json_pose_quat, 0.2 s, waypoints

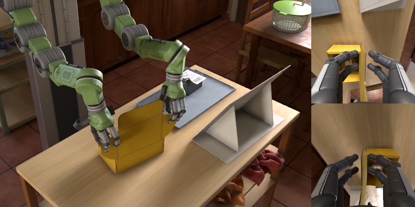R 677 -141 170, 12 14 -98, -99 1 -12, 22, tips 18 -19 146, 18 19 146, -18 17 146, -18 -20 146. L 674 131 171, 12 -14 -98, 99 3 12, 23, tips 18 20 146, 18 -20 146, -18 -19 146, -18 20 146. Base. Camera 1579 -599 1068, -66 48 -59, 57 82 3
{"right": {"position": [0.677, -0.141, 0.170], "rotation": [0.091, -0.704, 0.704, 0.008], "gripper": 0.022, "thumb": [0.018, -0.019, 0.146], "index": [0.018, 0.019, 0.146], "middle": [-0.018, 0.017, 0.146], "ring": [-0.018, -0.020, 0.146]}, "left": {"position": [0.674, 0.131, 0.171], "rotation": [0.092, 0.698, 0.710, -0.007], "gripper": 0.023, "thumb": [0.018, 0.020, 0.146], "index": [0.018, -0.020, 0.146], "middle": [-0.018, -0.019, 0.146], "ring": [-0.018, 0.020, 0.146]}, "base": [0.000, 0.000, 0.000]}

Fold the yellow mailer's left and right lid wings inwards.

{"right": {"gripper": 0.014, "thumb": [0.018, -0.015, 0.147], "index": [0.018, 0.015, 0.147], "middle": [-0.018, 0.014, 0.146], "ring": [-0.018, -0.016, 0.147]}, "left": {"gripper": 0.017, "thumb": [0.018, 0.016, 0.147], "index": [0.018, -0.017, 0.146], "middle": [-0.018, -0.016, 0.147], "ring": [-0.018, 0.016, 0.147]}}
